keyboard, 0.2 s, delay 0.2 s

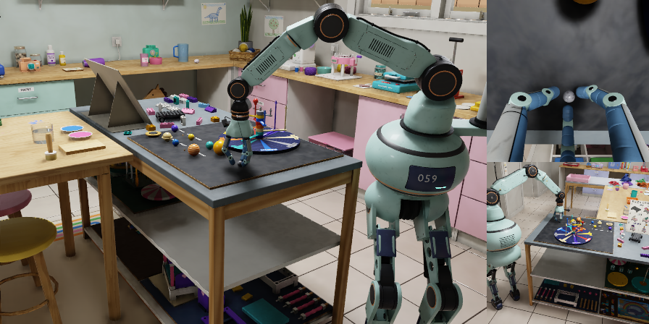R 1 540 1524, 1 100 0, 99 -1 12, 30, tips 0 -24 147, 20 12 146, -20 11 146. Base. Camera 1331, 1 34 94, 100 -2 0

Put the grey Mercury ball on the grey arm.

> f1 x1
